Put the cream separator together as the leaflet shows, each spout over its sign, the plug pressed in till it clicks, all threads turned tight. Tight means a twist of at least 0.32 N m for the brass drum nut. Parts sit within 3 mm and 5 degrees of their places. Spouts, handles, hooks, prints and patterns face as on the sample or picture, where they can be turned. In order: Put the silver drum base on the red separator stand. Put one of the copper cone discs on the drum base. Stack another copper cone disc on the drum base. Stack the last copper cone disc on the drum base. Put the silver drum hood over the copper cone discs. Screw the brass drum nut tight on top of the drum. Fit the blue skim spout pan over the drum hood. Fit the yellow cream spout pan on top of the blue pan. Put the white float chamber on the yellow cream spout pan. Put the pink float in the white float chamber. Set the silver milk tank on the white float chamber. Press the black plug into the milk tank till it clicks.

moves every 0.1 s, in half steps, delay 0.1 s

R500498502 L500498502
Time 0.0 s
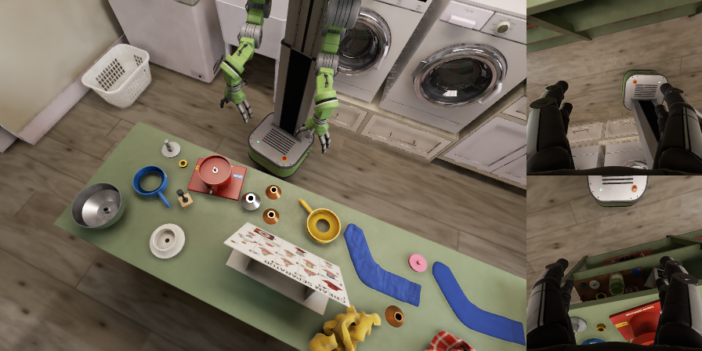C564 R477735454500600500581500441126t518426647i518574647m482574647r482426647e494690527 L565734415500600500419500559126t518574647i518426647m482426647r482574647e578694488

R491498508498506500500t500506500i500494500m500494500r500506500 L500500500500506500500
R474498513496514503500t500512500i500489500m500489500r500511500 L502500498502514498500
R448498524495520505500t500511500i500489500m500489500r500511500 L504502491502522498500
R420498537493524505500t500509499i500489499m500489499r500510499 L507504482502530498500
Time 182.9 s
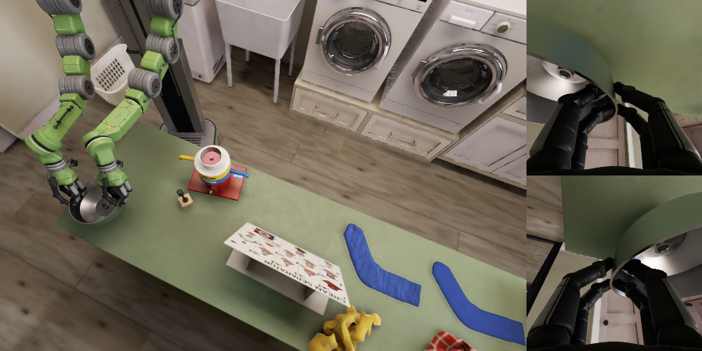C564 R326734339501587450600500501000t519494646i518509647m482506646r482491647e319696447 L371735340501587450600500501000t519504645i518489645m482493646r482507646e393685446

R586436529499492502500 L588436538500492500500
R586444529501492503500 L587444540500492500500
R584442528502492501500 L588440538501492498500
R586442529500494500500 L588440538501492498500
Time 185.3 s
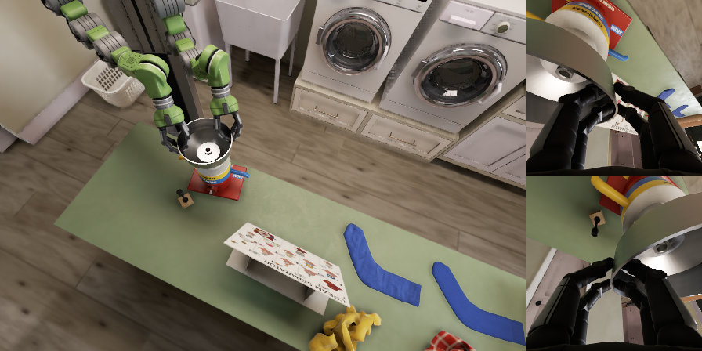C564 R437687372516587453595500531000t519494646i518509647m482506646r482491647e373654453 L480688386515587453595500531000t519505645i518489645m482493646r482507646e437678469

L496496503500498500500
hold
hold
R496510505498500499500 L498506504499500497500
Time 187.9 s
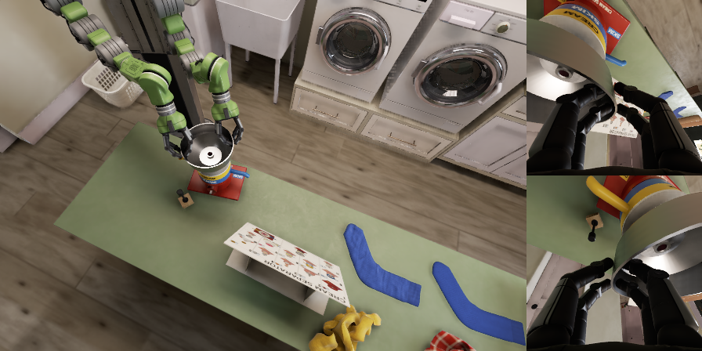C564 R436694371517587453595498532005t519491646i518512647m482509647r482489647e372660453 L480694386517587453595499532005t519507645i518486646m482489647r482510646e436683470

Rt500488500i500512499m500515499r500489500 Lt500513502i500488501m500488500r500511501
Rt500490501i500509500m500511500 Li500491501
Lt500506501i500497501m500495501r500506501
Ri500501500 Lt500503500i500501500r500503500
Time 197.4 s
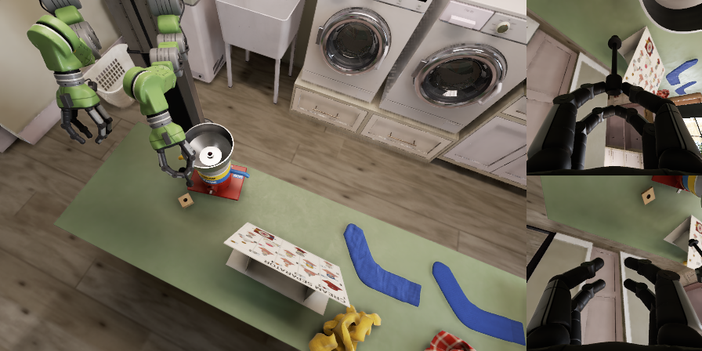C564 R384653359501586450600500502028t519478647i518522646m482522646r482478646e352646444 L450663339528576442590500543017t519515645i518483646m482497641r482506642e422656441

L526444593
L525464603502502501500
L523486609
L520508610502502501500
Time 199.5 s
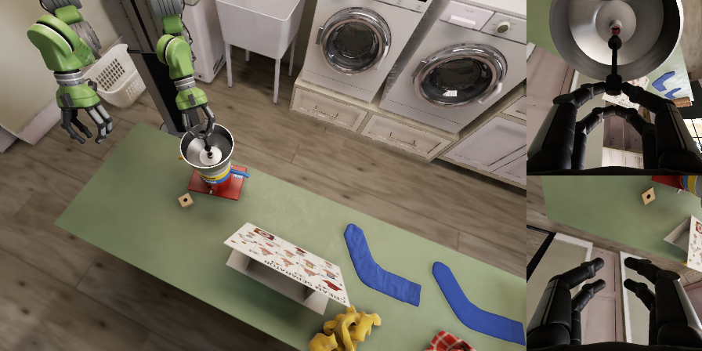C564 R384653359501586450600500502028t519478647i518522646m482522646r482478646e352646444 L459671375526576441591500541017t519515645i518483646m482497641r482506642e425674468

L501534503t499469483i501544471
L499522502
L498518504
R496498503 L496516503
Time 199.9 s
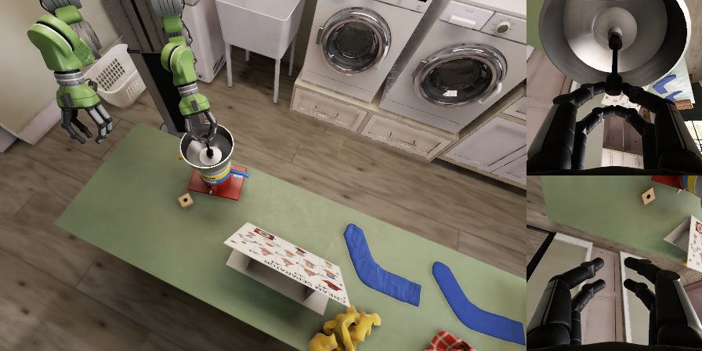C564 R384653359501586450600500502028t519478647i518522646m482522646r482478646e352646444 L460678375526577441591501541017t518515646i518483646m482497641r482506642e425678470

L496518503
L499522502
L500522500
L501526498
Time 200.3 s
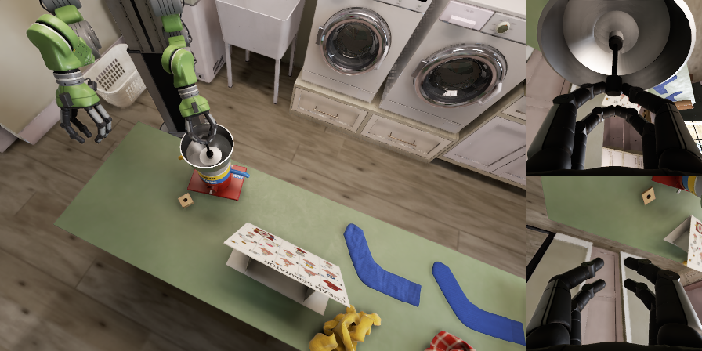C564 R383653359501586450600500502028t519478647i518522646m482522646r482478646e352646444 L459680375526576440591501541016t517515645i518483646m482497641r482506642e425680471

Le501520498
hold
hold
hold
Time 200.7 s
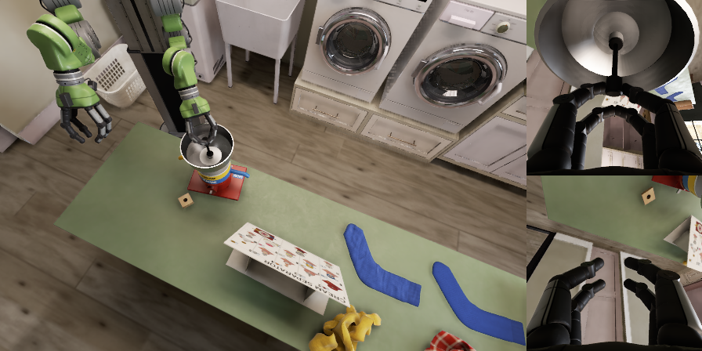C564 R384653359501586450600500502028t519478647i518522646m482522646r482478646e352646444 L459681375526576440591501541016t517515645i518483646m482497641r482506642e425681470

L503510499t501476488i500535481m500523485r500476485
L503502499t500491497i500513496m500509496r500491496
L503502499t500501500i500500501m500500501r500500501
Lt500501500i500499500m500499500r500501500
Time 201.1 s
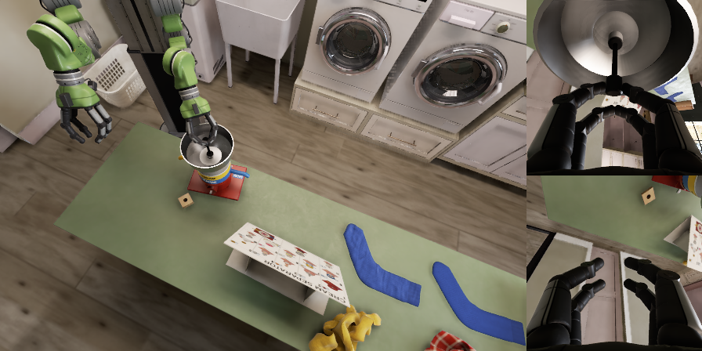C564 R384653359501586450600500502028t519478647i518522646m482522646r482478646e352646444 L460681375526577441591501541018t517516646i518482646m482496642r482507642e425681470

Lt500501499i500499499m500499499r500501499
Lt500502500i500499500m500498499r500501499
Lt500506500i500495500m500492501r500507501
Lt501512501i500489501m500482504r500516503
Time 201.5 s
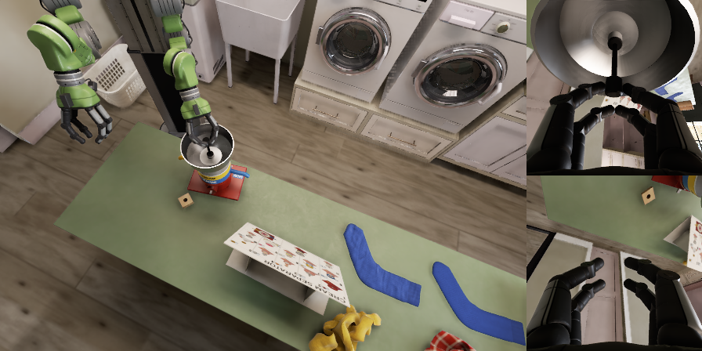C564 R384653359501586450600500502028t519478647i518522646m482522646r482478646e352646444 L460682375526577441591501541023t517519646i518480646m482493642r482509642e425681470

Lt501509501m500481504r500517504
Li500495500m500485503r500513503
L496488505r500507501
L495472511m500496501r500504501
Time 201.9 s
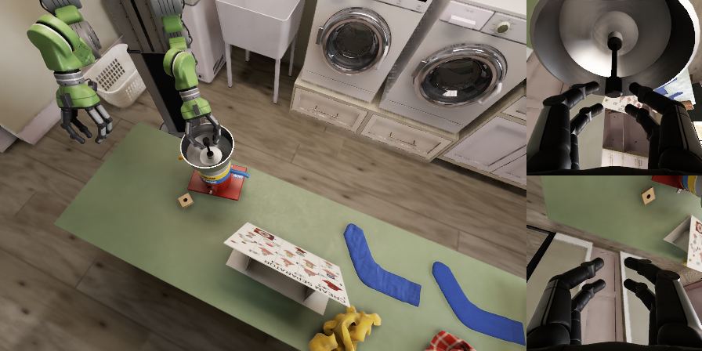C564 R384653359501586450600500502028t519478647i518522646m482522646r482478646e352646444 L460682375526577441591501541042t518529647i518471647m482474646r482526646e425681470

L491452518e503482490
L488432525m500498500e503478484
L486418529e504470478
L485418531m500499500e504466478
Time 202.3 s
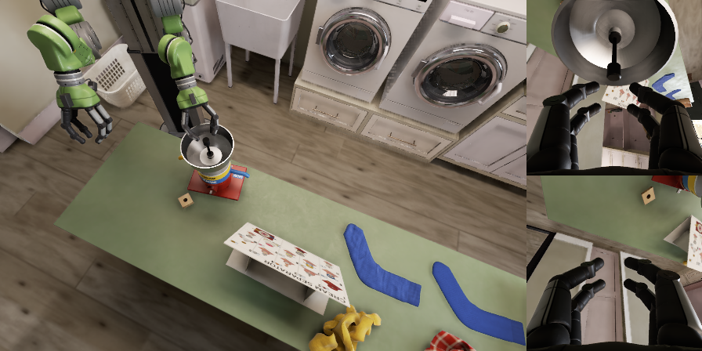C564 R384653359501586450600500502028t519478647i518522646m482522646r482478646e352646444 L458671378526576441591501541042t518529647i518471646m482472646r482529647e425678469

L485430526e503468479
L489448519e504474482
L494466513
L496484507
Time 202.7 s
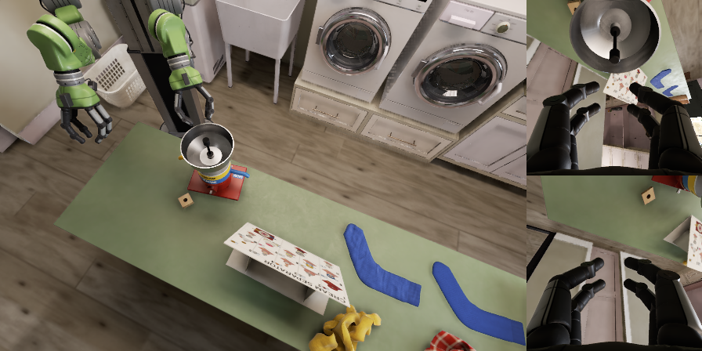C564 R384653359501586450600500502028t519478647i518522646m482522646r482478646e352646444 L456658383526576441591501541042t518529647i518471646m482471646r482529647e426671465

hold
hold
hold
hold
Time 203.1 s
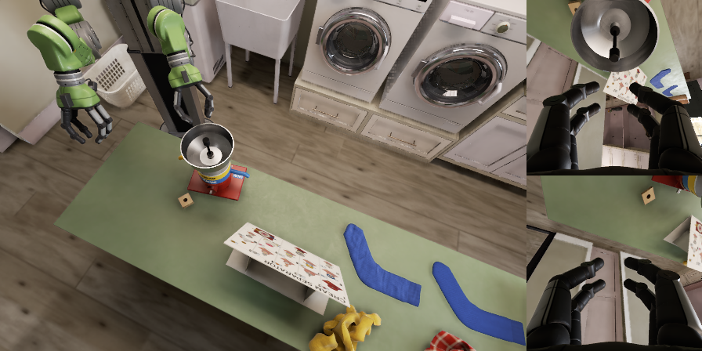C564 R384653359501586450600500502028t519478647i518522646m482522646r482478646e352646444 L456657383526577441591501541042t518529647i518471646m482471647r482529647e426670465

hold
hold
hold
hold
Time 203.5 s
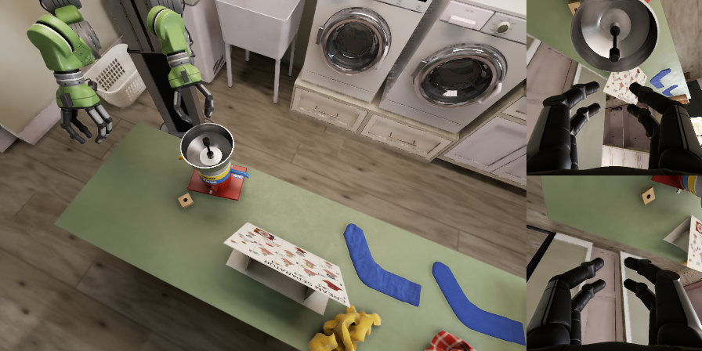C564 R384653359501586450600500502028t519478647i518522646m482522646r482478646e352646444 L456657383526577441591501541042t518529647i518471646m482471647r482529647e426670465

done
